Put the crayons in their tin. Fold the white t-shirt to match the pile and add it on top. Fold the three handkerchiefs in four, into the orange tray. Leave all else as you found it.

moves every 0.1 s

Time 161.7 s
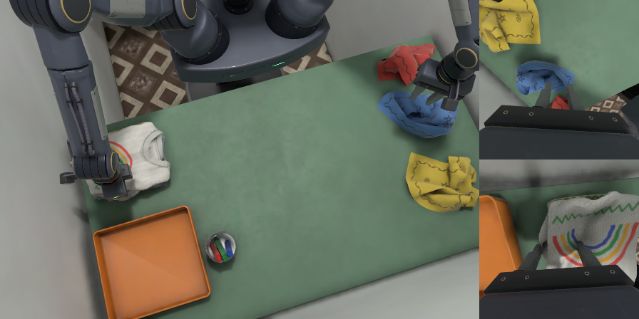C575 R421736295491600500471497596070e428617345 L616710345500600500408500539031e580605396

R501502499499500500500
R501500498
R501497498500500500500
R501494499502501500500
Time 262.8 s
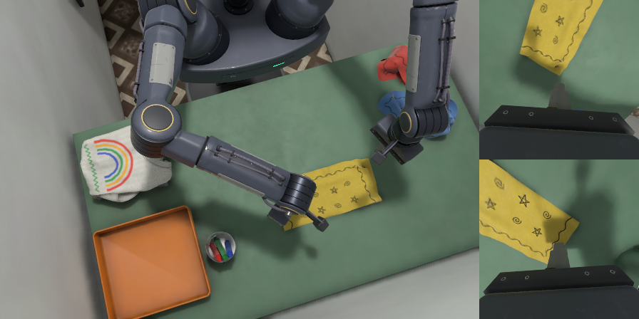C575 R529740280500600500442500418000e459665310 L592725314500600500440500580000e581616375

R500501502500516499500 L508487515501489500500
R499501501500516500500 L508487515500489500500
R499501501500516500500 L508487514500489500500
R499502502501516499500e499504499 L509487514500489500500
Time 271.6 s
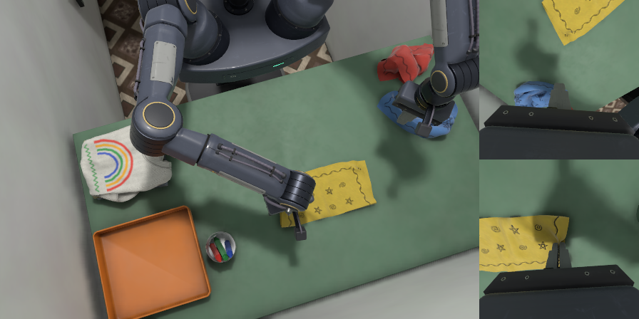C575 R530741281501600500404501471002e459664310 L602710331500600500412499547000e581607392

R497493500
R499497500
hold
hold
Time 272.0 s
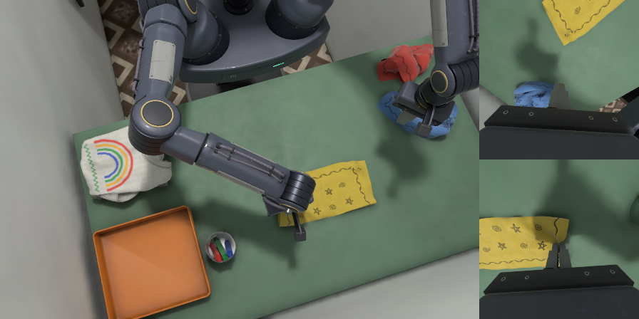C575 R529740281500600500404500471002e459663310 L602710331500600500412499547000e581607392

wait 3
R500501501
R500503501
R501506501
R502508502
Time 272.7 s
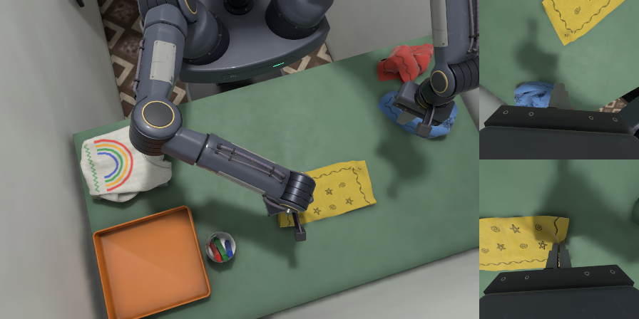C575 R529741281500600500404500471002e459663310 L602710331500600500412499547000e581607392

R503510502
R502510502
R501507501
R501503501
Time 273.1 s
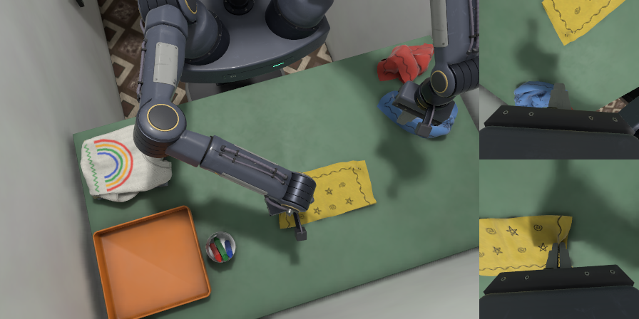C575 R531745281500600500404500471002e461666310 L602710331500600500412499547000e581607392

R500501501
hold
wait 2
R500499501500500500540
R500498501500500500540
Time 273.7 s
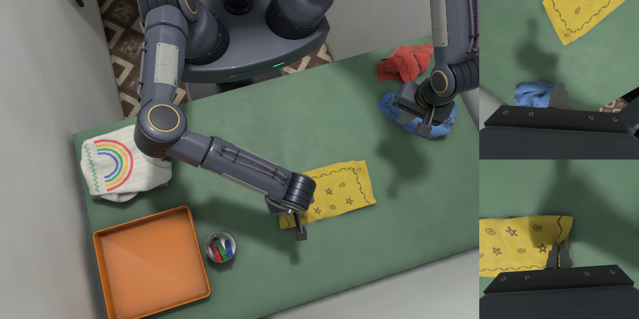C575 R531746281500600500404500471002e461666310 L602710331500600500412499547000e581607392

R500497501500500500540
R499496501500500500540
R499496501500500499540
R500496501500500499540
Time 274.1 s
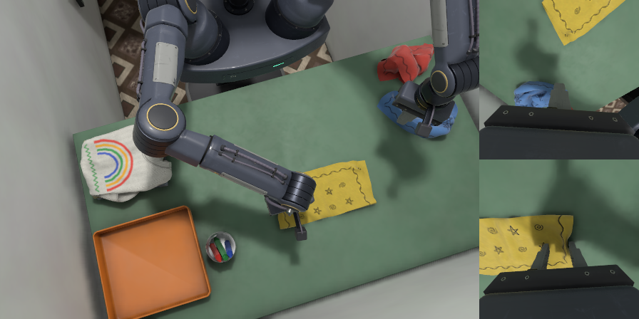C575 R531745282501600500404501471042e460665310 L602710331500600500412499547000e581607392

R500496501500500500529
R500495501
R499496500
R499497500
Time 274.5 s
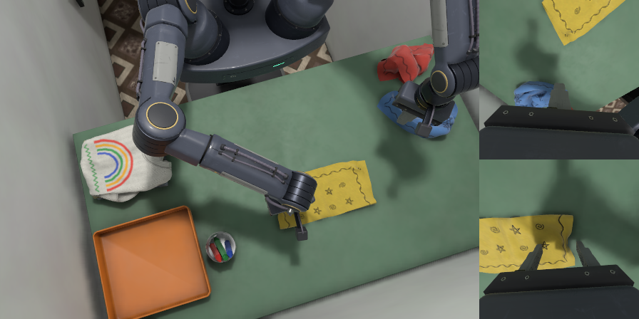C575 R531743281501600500404501471068e460664310 L602710331500600500412499547000e581607392

R499497501500500499500
hold
hold
R500499500
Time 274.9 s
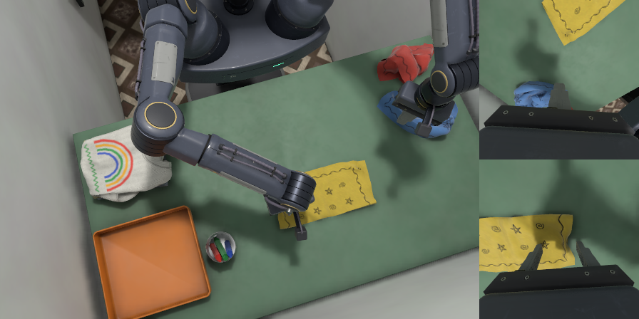C575 R531743282501600500404501471068e460664310 L602710331500600500412499547000e581607392

hold
hold
R503496502500500500503 L501499504500498500500
R509492503 L502498507500496500500
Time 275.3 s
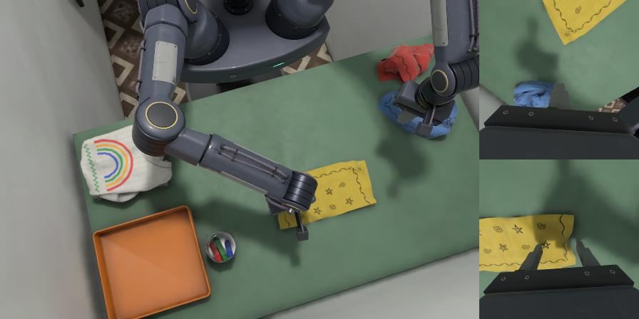C575 R532742282501600501404501471068e460664310 L602710332500600501411499545000e581607392

R518487505500500501500e516500501 L504497511500495500500
R525486507e524500502 L506496513500493500500
R532490509e530502503 L507496514500491500500
R538493511499501500500e536505504 L505497514500491500500
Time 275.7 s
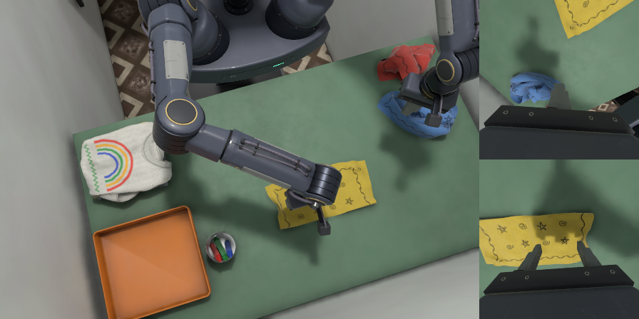C575 R545737285500600501404500471071e470664311 L605709337499600500406499535000e581606396

R540496511 L504497513500492500500
R541498511500501500500 L503498513500492500500
R540499511500501500500 L503498511500492499500
R541500512 L503498511500492499500
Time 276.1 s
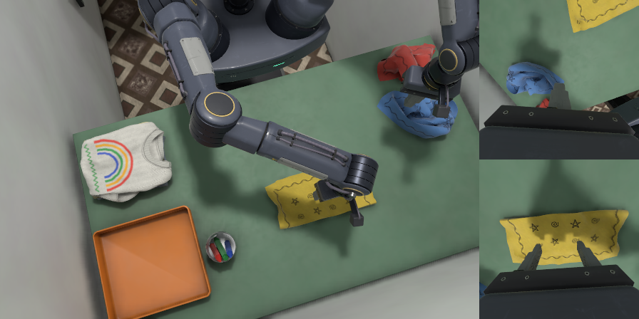C575 R563736290500600501404500473071e488666315 L606708342500600500403500523000e581604400

R539501511499501500500 L503498512500491500500
R536502510 L502498512500490500500
R531504509 L501498512500488500500
R525507508 L502498512500487500500
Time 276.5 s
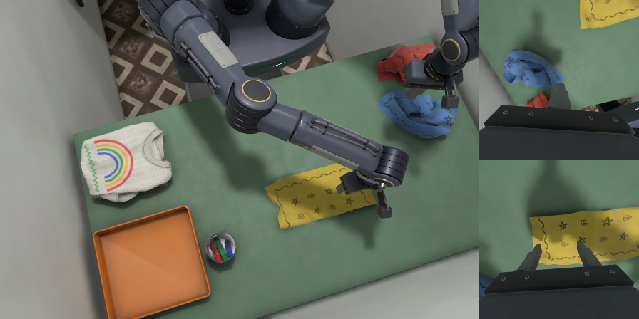C575 R577738294499600500404499473071e505670324 L608708346500600500400500509000e581603404

R520509506 L501499512500486500500
R515509505 L500499511500487500500
R510506503 L500499507500491500500
R506503502 L499499505500494500500
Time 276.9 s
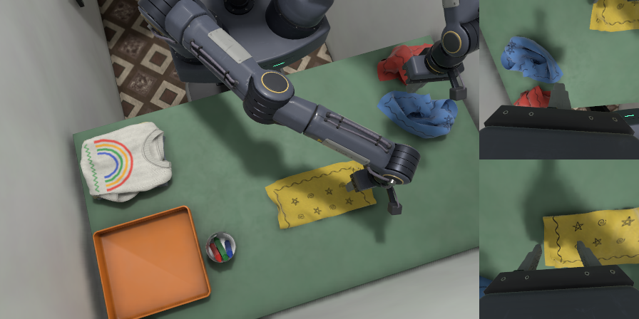C575 R585742296499600500404499473071e515676331 L609708351499600500401499489000e581602408

R502502501500501500500
L499499501
hold
R498499501
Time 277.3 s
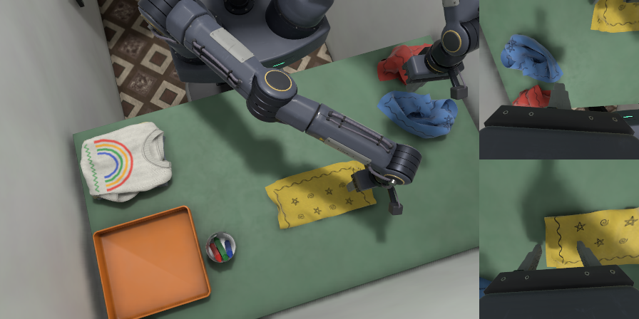C575 R585742296499600500403499474071e517677333 L609708351499600500401499488000e581602408

hold
hold
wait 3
R498498501
hold
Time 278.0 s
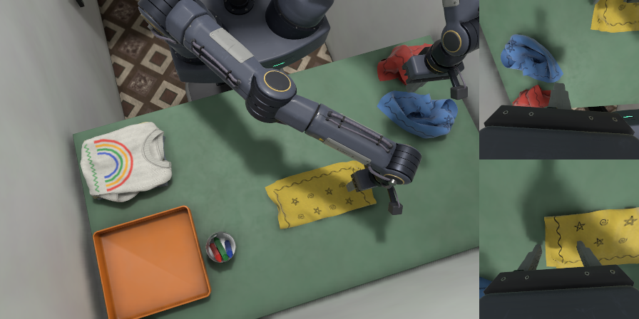C575 R585742296499600500403499474071e516677332 L609708351499600500401499488000e581602408

hold
hold
R499500501
R499502501
R499503501
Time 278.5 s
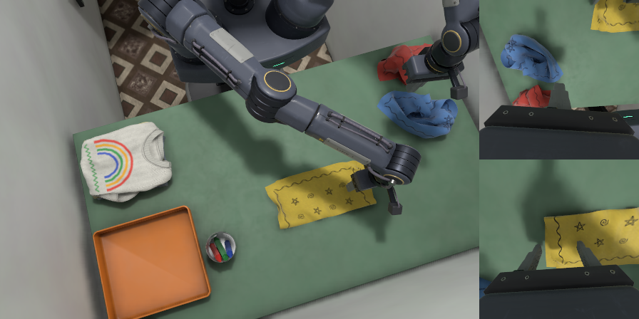C575 R585743296499600500403499474071e516677332 L609708351499600500401499488000e581602408

R498505500
R499506500
R499507500
R499507501
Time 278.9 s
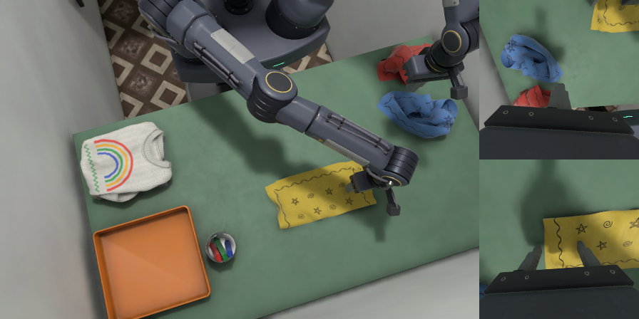C575 R585746296499600500403499474071e517679333 L609708351499600500401499488000e581602408

R498506501
R498504501
hold
R499501501
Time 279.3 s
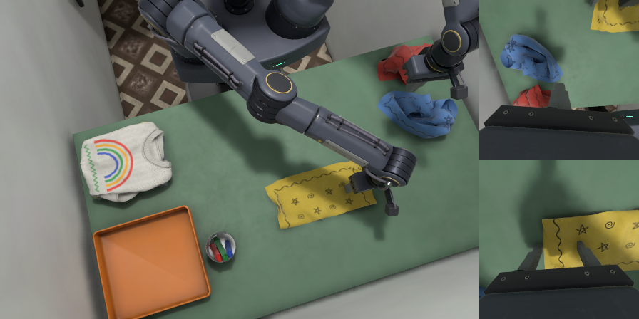C575 R585748296499600500403499474071e517680333 L609708351499600500401499488000e581602408

hold
hold
R498501501500500499497
hold
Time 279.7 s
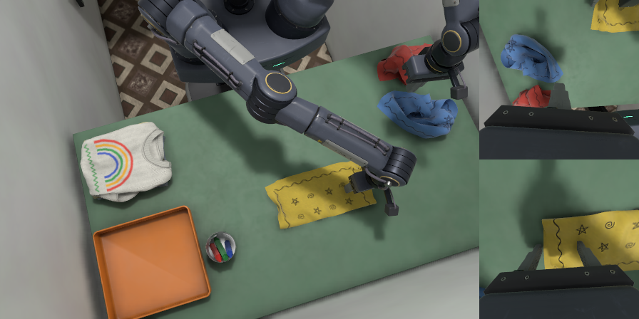C575 R585748295499600500403499474070e517680333 L609708351499600500401499488000e581602408

hold
R499501501500499500497
hold
R500501501500500499497
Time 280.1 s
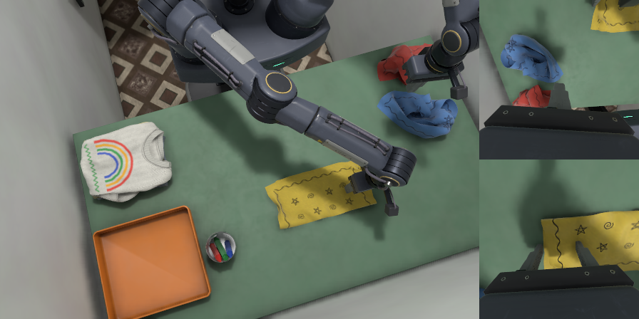C575 R585748295499600500404499474063e517680333 L609708351499600500401499488000e581602408

hold
R500501502500500499497
hold
R499501501501500499497
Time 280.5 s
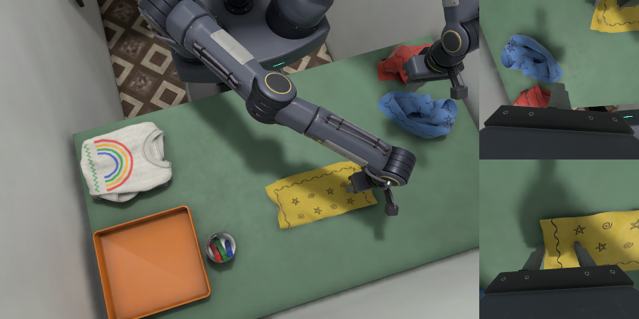C575 R585748295499600499403499474060e517679333 L609708351499600500401499488000e581602408

hold
R500501502500500500497
hold
R500501502500499499497
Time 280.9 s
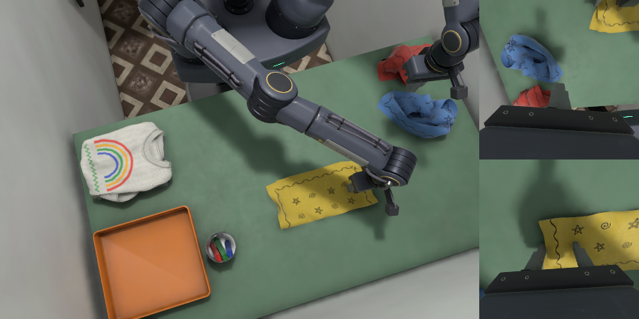C575 R585748296499600500403499474052e517680333 L609708351499600500401499488000e581602408

R499501501
R499501501500500499497
hold
R499501501500500500497
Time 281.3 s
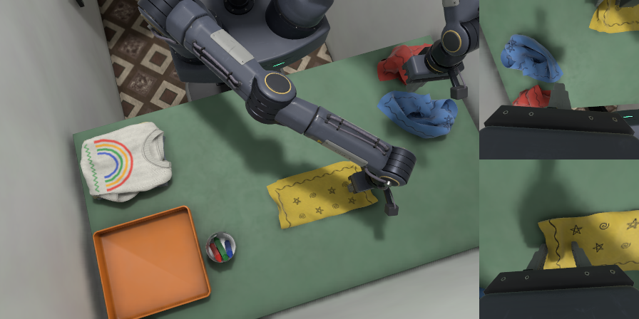C575 R585748295499600499403499474046e517679333 L609708351499600500401499488000e581602408

hold
R500501501501500499497
hold
R500501502500500499497
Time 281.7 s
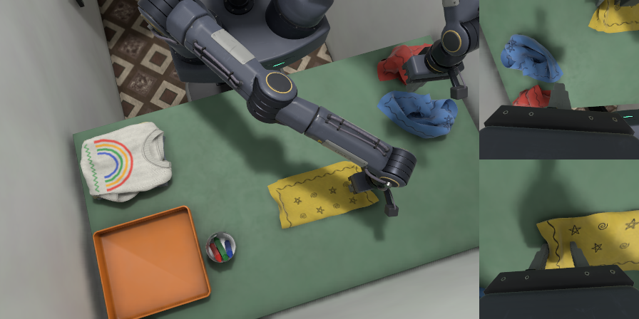C575 R585748295499600500403499474041e517680333 L609708351499600500401499488000e581602408

hold
R499501501500500500497
hold
R499501502500500499497
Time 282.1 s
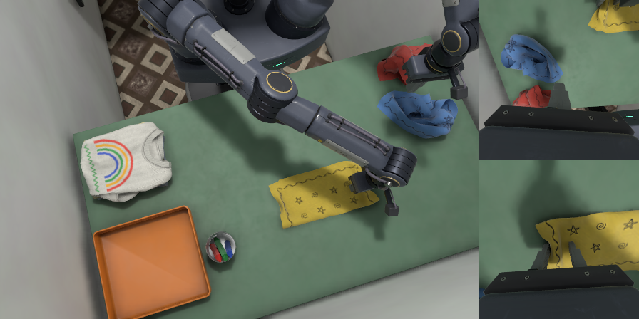C575 R585748295499600500403499474038e517680333 L609708351499600500401499488000e581602408

hold
R499501501500500499497
hold
R500501501501500500497
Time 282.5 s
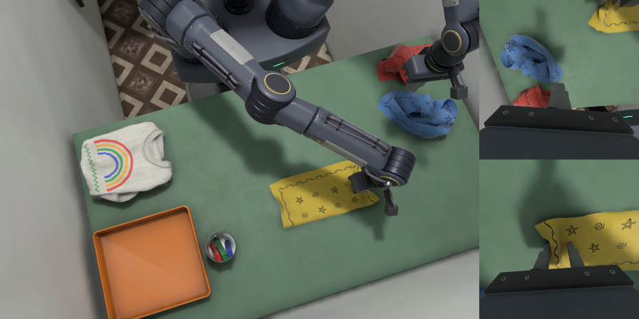C575 R585747295499600500403499474030e516679332 L609708351499600500401499488000e581602408

hold
R500501502500500499497
hold
R498501501500500500497
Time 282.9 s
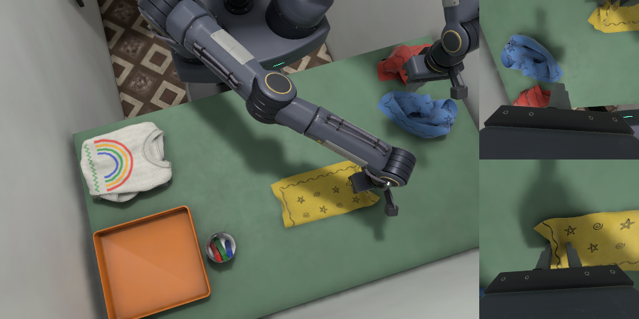C575 R585747295499600500403499474024e517679333 L609708351499600500401499488000e581602408

R499501502
R499501502500499500497
hold
R499501501500500499497
